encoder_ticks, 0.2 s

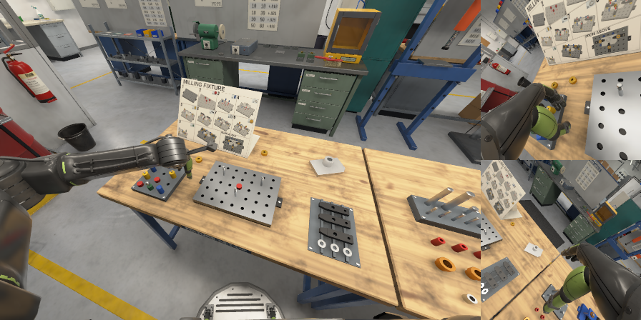R joints 32 110 13 95 111 -96 10, 310 -471 476, 0 0 -100, 100 0 0, 96, tips 15 -12 123, 21 106 124, 4 106 125, -13 107 122, -28 104 102. L joints 81 44 -92 114 44 -87 93, 500 182 99, 0 1 -100, -94 -34 0, 30, tips 15 -24 124, 24 -69 126, 7 -69 125, -10 -40 66, -21 -39 59. Torso joints 463. Base. Head -1 46. Camera 102 -3 573, 69 -1 -72, -2 -100 0
2416,3304,2198,3132,3313,958,2158,96,15,-12,123,21,106,124,4,106,125,-13,107,122,-28,104,102,2972,2552,1001,3343,2546,1063,3101,30,15,-24,124,24,-69,126,7,-69,125,-10,-40,66,-21,-39,59,463,0,0,2048,2036,2572

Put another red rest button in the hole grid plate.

2416,3304,2198,3132,3313,958,2157,96,15,-12,123,21,106,124,4,106,125,-13,107,122,-28,104,102,2959,2643,1009,3335,2543,1132,3031,30,15,-24,124,24,-69,126,7,-69,125,-10,-40,66,-21,-39,60,463,0,0,2048,2036,2572
